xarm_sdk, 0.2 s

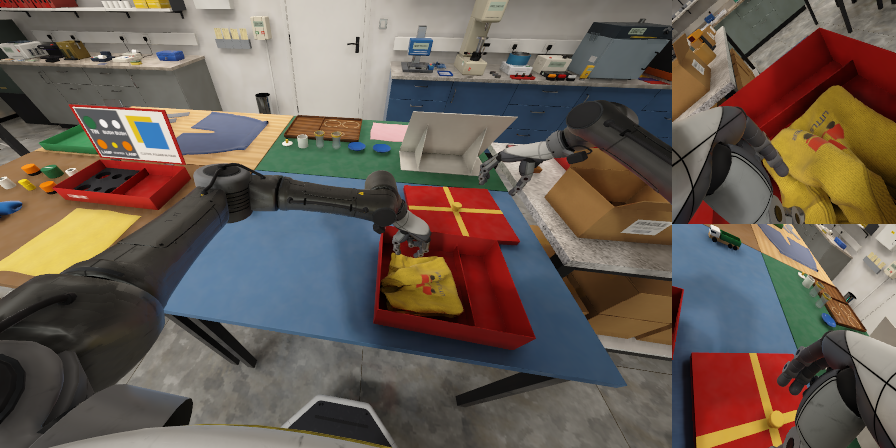R 748 -385 223, 0 0 -100, 62 79 0, 64, tips 12 11 134, 25 91 135, 6 91 135, -12 92 131. L 561 -140 88, 0 0 -100, 3 100 0, 20, tips 14 -25 134, 16 -76 135, 7 -47 80, -11 -44 71. Base. Head 9 46. Camera 137 9 625, 69 10 -72, 15 -99 0
right.set_servo_cartesian([747.8, -385.4, 222.6, -180.0, 0.0, 141.8])
right.set_gripper_position(524)
right.move_thumb(12.0, 10.6, 134.0)
right.move_index(25.0, 90.9, 135.3)
right.move_middle(6.5, 90.6, 135.0)
right.move_ring(-11.6, 91.5, 131.3)
left.set_servo_cartesian([561.2, -139.6, 88.3, 179.9, 0.0, 178.2])
left.set_gripper_position(166)
left.move_thumb(14.4, -25.0, 134.1)
left.move_index(16.0, -76.4, 135.3)
left.move_middle(6.7, -46.6, 80.0)
left.move_ring(-10.8, -43.6, 71.1)
base.move(0.0, 0.0, 0.0)
head.move(8.5, 45.8)

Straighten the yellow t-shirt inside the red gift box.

right.set_servo_cartesian([747.9, -385.6, 222.5, -180.0, 0.0, 141.8])
right.set_gripper_position(526)
right.move_thumb(12.5, 10.3, 134.0)
right.move_index(25.0, 91.1, 135.3)
right.move_middle(6.4, 90.1, 135.0)
right.move_ring(-11.5, 92.1, 131.2)
left.set_servo_cartesian([550.5, -139.2, 86.2, 179.9, 0.0, 178.2])
left.set_gripper_position(177)
left.move_thumb(14.4, -24.1, 134.1)
left.move_index(16.0, -77.4, 135.3)
left.move_middle(6.6, -46.7, 80.3)
left.move_ring(-10.8, -43.0, 71.1)
